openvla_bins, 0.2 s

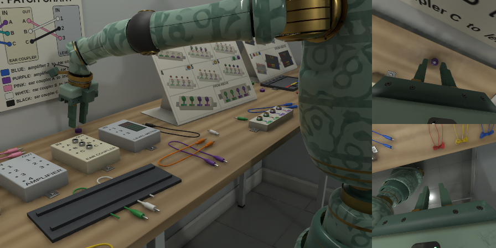R 606 -252 1274, -1 94 35, 62 -27 73, 25. L -323 -8 1081, -18 89 42, 48 -30 82, 32. Base. Camera 405, 0 -94 -35

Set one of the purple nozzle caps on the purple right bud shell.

128 128 128 128 128 128 57 128 129 130 128 128 128 64 128 128 128
